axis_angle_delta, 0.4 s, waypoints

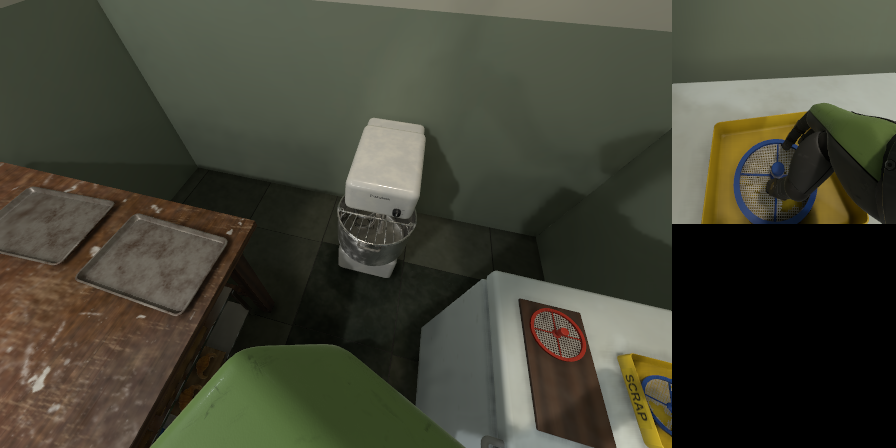R 559 -599 61, 43 3 -90, -17 -98 -11, 30, tips 16 16 124, 15 78 126, 7 44 67, -10 40 61. Base. Camera 107 43 735, 45 34 -83, 60 -80 0

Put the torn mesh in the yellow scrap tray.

position: 0.0 0.2 6.6; rotation: -0.82 0.35 -0.44 3.2; gripper: 3.3; thumb: 0.0 -0.2 0.0; index: 0.0 0.2 0.0; middle: -0.1 0.0 0.6; ring: 0.0 0.0 0.5
base: 0.0 0.0 0.0
